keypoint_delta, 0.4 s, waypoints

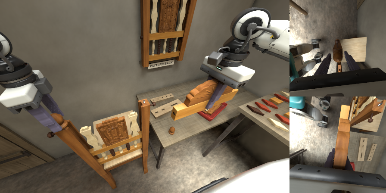R 243 296 299, 0 100 0, -38 0 92, 23. L -309 313 224, 1 100 0, -43 1 90, 56. Base. Head -20 41. Camera 694, 0 66 75, 100 0 0

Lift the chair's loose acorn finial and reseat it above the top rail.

R500498500496501509503501490 L500499499513500471486500529 B500500500
